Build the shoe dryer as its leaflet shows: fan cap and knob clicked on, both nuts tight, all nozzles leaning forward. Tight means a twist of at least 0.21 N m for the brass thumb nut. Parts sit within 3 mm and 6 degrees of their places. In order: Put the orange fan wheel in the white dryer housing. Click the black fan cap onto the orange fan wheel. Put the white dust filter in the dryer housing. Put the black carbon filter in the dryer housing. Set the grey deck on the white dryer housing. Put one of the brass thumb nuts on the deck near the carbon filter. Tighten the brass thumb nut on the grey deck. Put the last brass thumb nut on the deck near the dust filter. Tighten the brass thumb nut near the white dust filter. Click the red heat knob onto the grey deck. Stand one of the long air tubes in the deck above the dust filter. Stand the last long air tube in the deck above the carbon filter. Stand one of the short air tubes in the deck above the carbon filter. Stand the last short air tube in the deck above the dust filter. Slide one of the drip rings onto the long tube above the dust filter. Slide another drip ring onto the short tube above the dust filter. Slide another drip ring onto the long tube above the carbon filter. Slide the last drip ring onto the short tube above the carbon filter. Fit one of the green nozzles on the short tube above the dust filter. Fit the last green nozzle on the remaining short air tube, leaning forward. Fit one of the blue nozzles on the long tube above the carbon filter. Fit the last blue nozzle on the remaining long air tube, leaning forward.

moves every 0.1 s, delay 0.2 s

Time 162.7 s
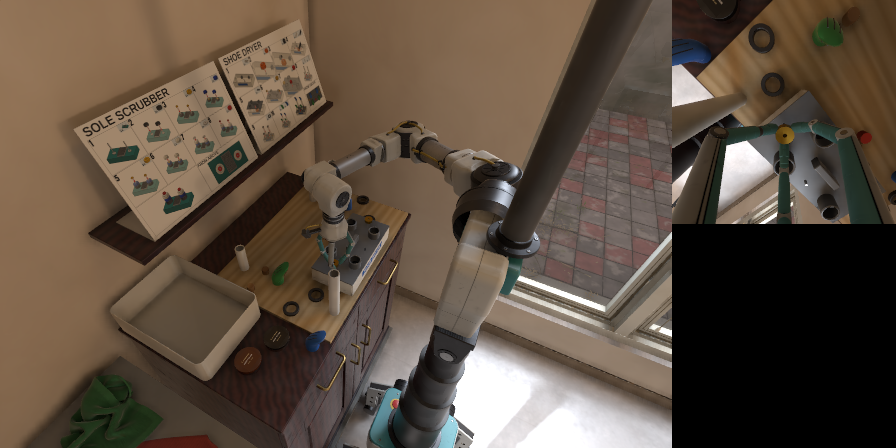C545 R505729434501600504513496599022t500484698i516509699m485509699e562658499

hold
hold
R500500498
R501501499
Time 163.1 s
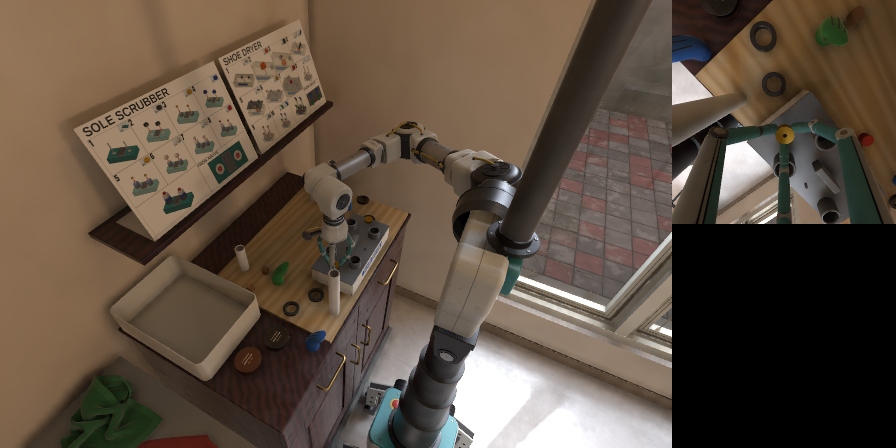C545 R505730434500600503512497599022t500484698i516509699m485509699e562658499

R501503499
R501504499
R501505499
R501505499
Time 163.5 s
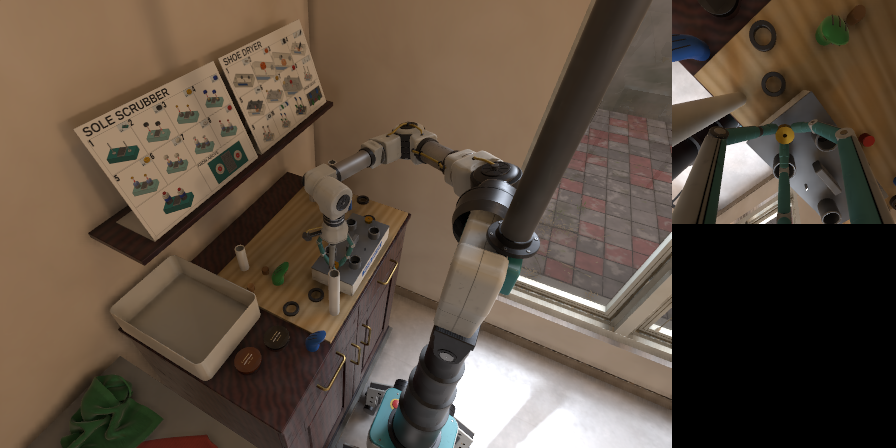C545 R505731435500600503512497599022t500484698i516509699m485509699e563659499

R500505499t500517494i474484488m527483487
R500505498
R500505498
R500505498
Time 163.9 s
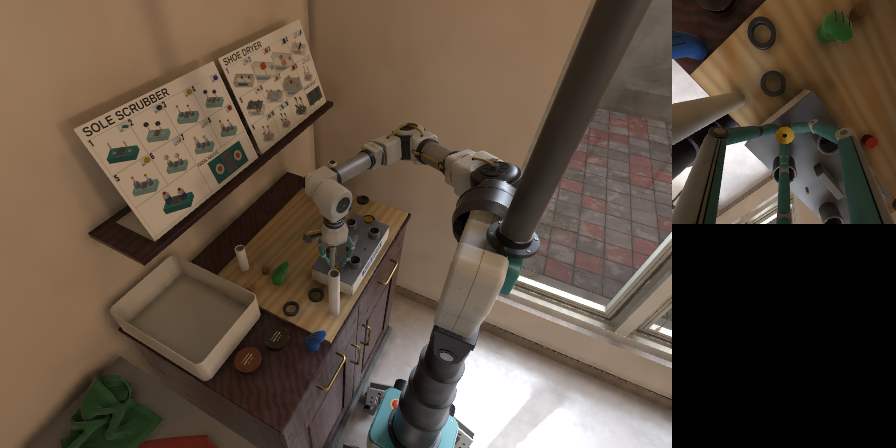C545 R505734435501600503512497599022t500483698i516509699m485508699e563660498

R500504498
R500503498
R500499498
hold
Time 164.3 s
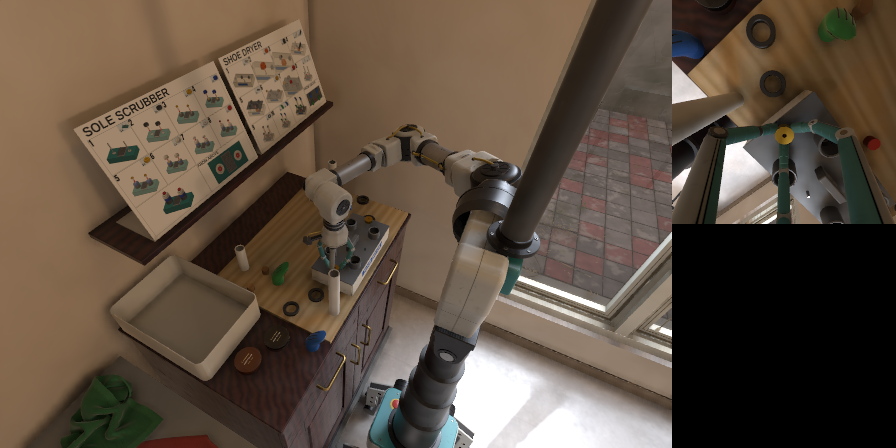C545 R505735435500600504512496599022t500483698i516509699m485509699e563660498

hold
hold
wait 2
R500499498500522501500
R500499498501544502500
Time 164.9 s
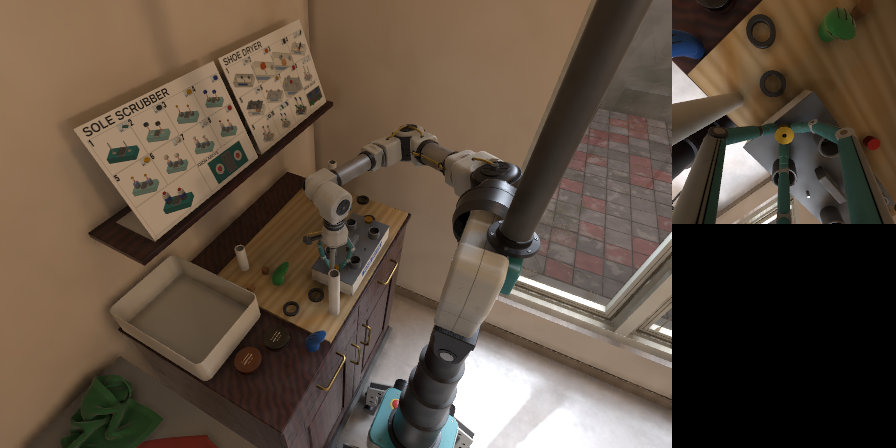C545 R505735435500600504512496599022t500483698i516509699m485508699e563660498

R500499498501558502500
R500499498501562502500
R499499498500563503500
R499499498500563503500
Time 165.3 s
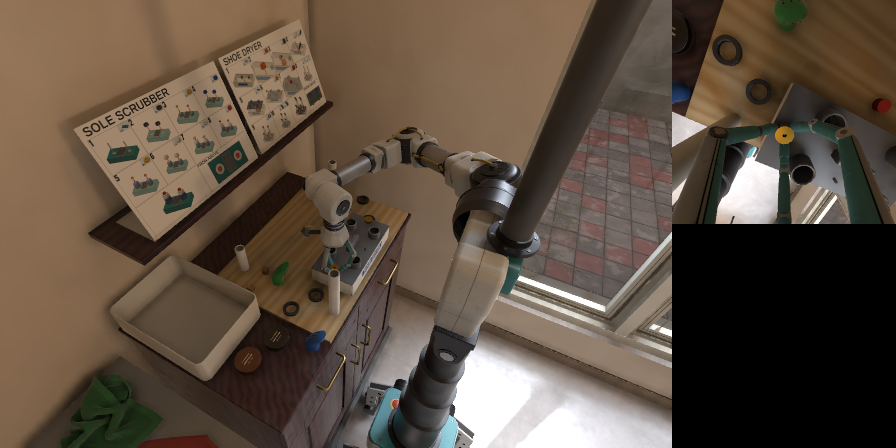C545 R505735435501600504567497574022t500483698i516508699m485509699e563663498

R499499498501563503500
R499499498501563502500
R499499499501562503500i473486488m525482488
R499499499500562503500e506508499
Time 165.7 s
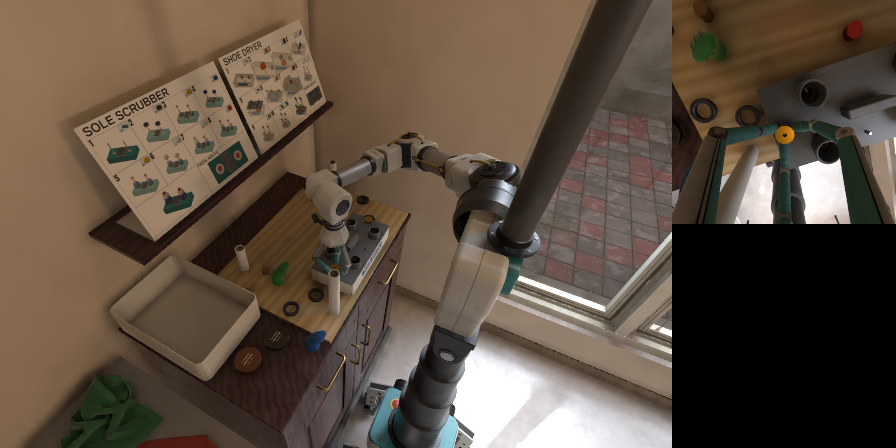C545 R505735435501600504600499504022t500483698i517508699m486509698e564668496

R500499499500563503500
R500499499501563502500
R500499499501563502500
R500499499501562502500
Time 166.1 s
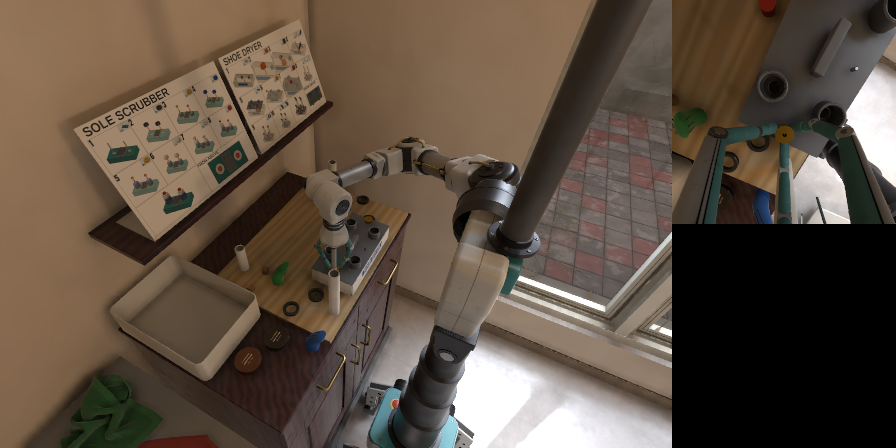C545 R505735435500600503580502440022t500483698i517508699m486509698e565670496

R500499499501562503500i472487488m524483488
R500499499501563503500
R500499499501563503500
R500499499501559502500t500514496i479490492m518487492
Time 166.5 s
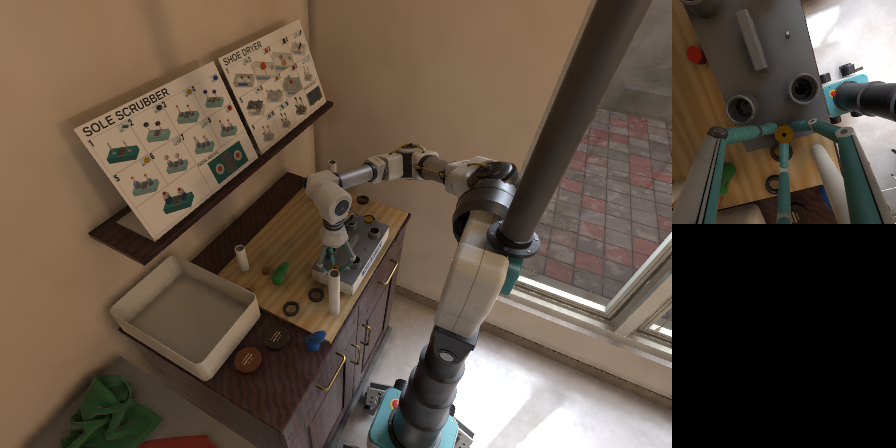C545 R505735435500600504515503401022t500482698i517508699m486508698e566675494

R501499499500542502500t500505499i493497498m506496498
R500499499500524501500t500499500i501500500m500501500
Ri501501500m499501500
Rt500499499i501501500m499500500
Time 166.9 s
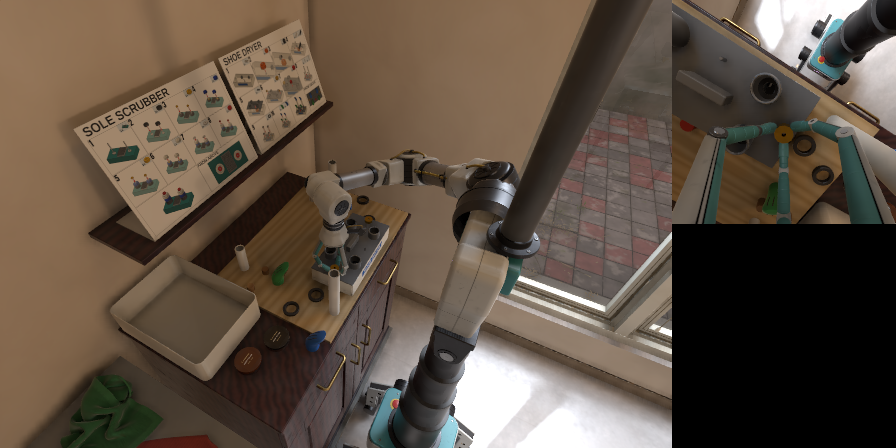C545 R505735435500600503452503412024t500481699i517508699m485509698e567680492

Rt500498500i501501500m498500500
Rt500498500i502502500m498501500
hold
R501499499500496500500t500499500m498501500
R500499499500478499500t500498500i500502500m497501500
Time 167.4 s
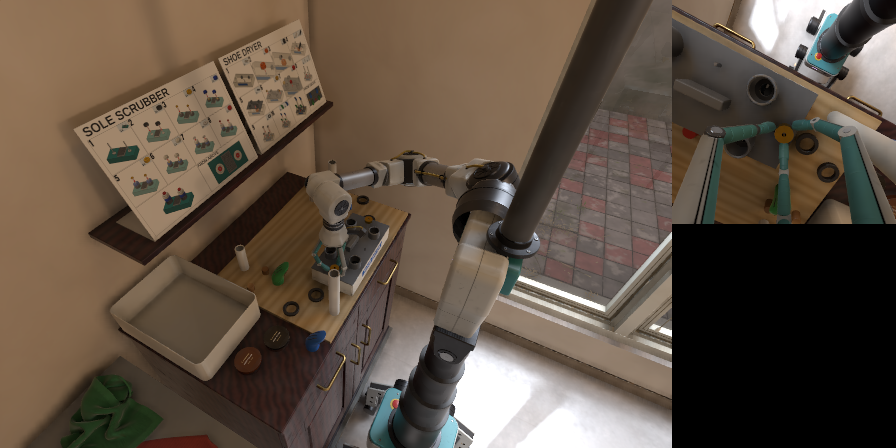C545 R505735435500600503448503415030t500478699i520510699m482510699e567681492

R500499498500457498500t500498501m497501501
R499499498500442498500i501501501m498501501e499483508
R500500498500437498500
R500499498500436498500t500499500i500501500
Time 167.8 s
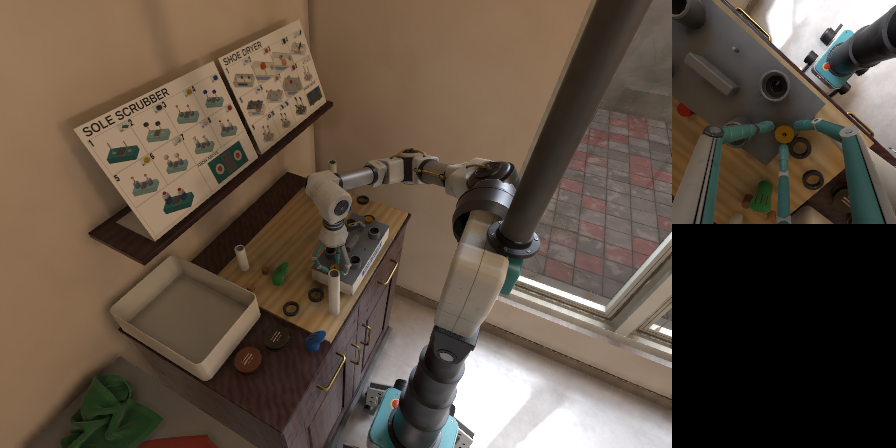C545 R505735435501600504479504402035t500476699i521512699m479512699e567679493

R501499498500437498500
R501499498500437498500
R501499498500436497500
R501499498500436497500
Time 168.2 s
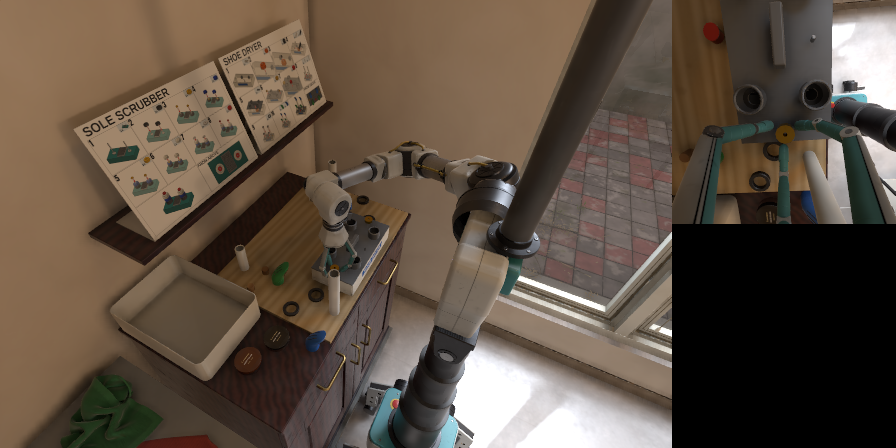C545 R504735435500600504563503423037t500475699i521513699m479512699e565672495

R500499498500436497500
R501499498500436498500
R501499498499436498500
R501499498499436498500
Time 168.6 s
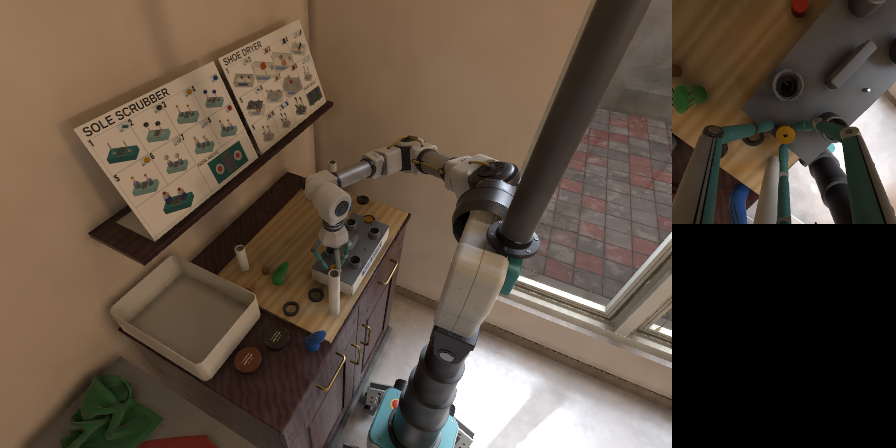C545 R504735435501600504600500492037t500475699i521513699m479512699e564668496

R501498499500436498500
R501499499500436498500
R501499499500436497500e501486505
R502499499500436497500
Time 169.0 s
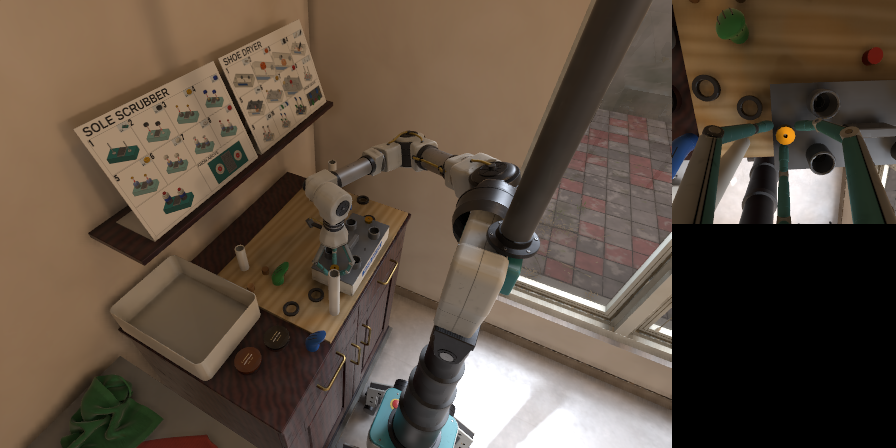C545 R505735434500600504575498566037t500475699i521513699m479512699e564664497

R501498499500436498500
R501499499500436498500
R501499499500436497500
R500499499500436497500
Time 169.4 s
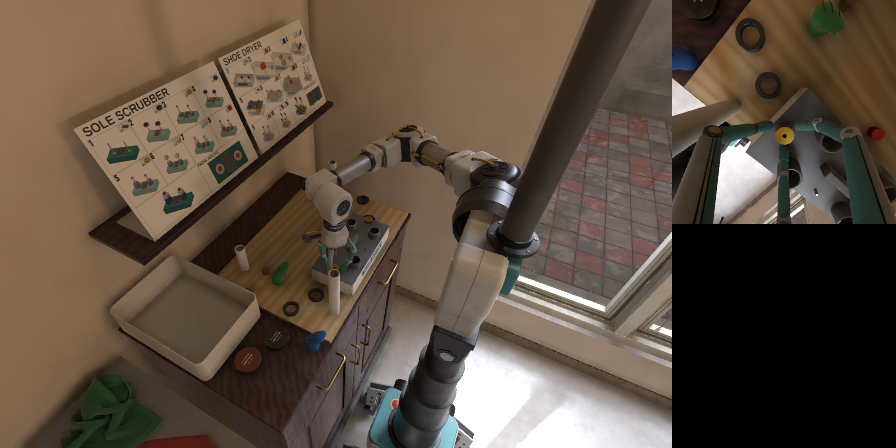C545 R505735435500600504504496600037t500475699i521513699m479512699e563660498

R500499499500437497500
R500499499500437497500
R500499499499436498500
R500499499499436498500
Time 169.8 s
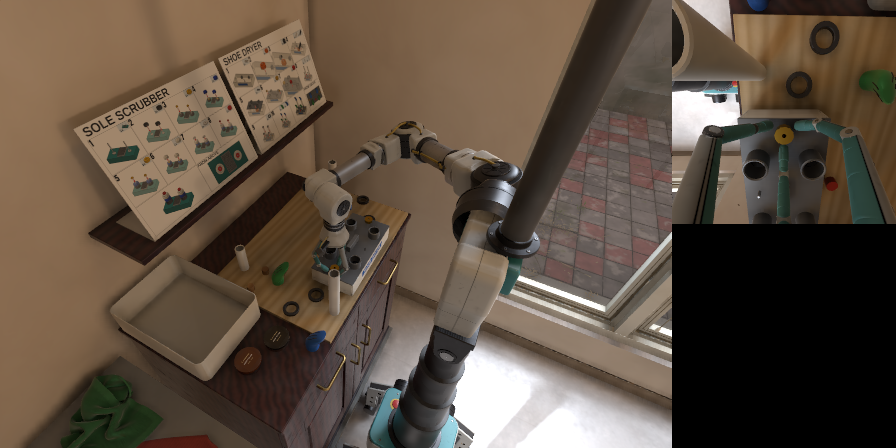C545 R505735435500600504439497579037t500475699i521513699m479512699e562658499

R500499499500436497500
R500498499500436497500e499488502
R500499498500439497500t500503500i498498500m503499500
R500498499500456499500t500505500i496497500m505498500
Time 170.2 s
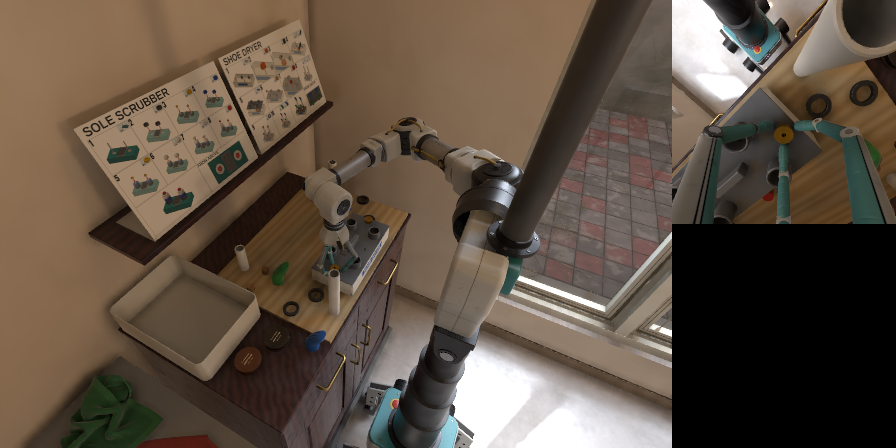C545 R505735435500600504400500501037t500475699i521513699m479512699e561654499

R500499499500476499500t500505500
R500499499500491500500t500505500i496498500m504497500
Rt500501500i499500500m500499500
Rt500506498i492495497m508496497
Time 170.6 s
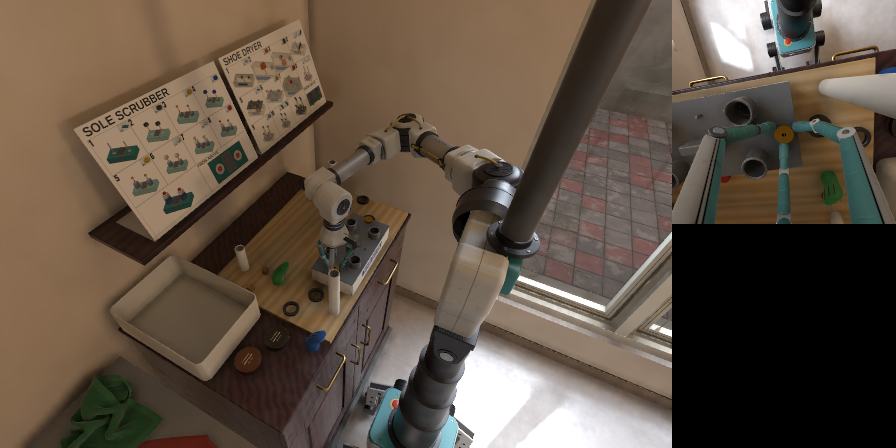C545 R505735435500600504408502461027t500480700i518510700m484510699e561652499

Rt500511496i486492495m513493495
Rt500514495i484490494m516491494
R501499498500504500500t500515495i482488493m517490493
R501498498500522501500
R501498498500543502500
R501498498501558502500
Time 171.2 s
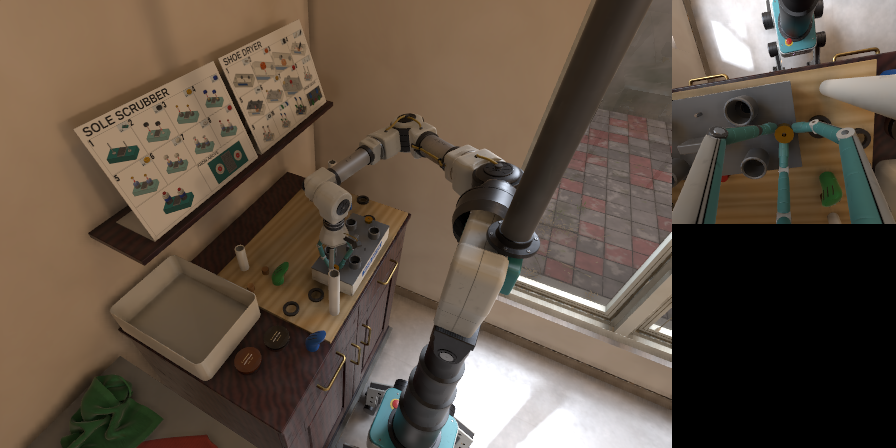C545 R505735435500600504407501464023t500482699i516510699m486508698e561652499

R501499498501563502500
R501499498500564502500i480490493m516488494
R501498498500564503500i479490492m516488493
R501498498500563503500t500515495m517487493
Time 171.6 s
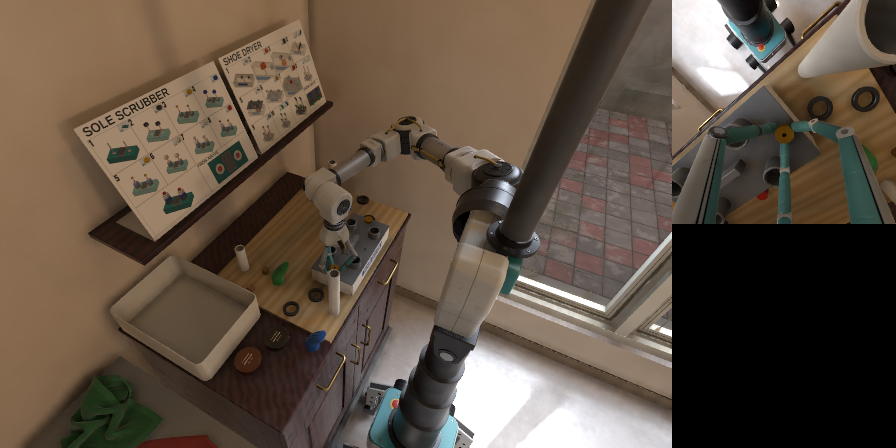C545 R505735435500600504403500523023t500482699i517509699m486509698e562655499

R500498497501563503500i479489492e504505501
R500499497501564502500t500516495m518486492
R500498497501564502500i478488491
R500498498500564503500m520486491
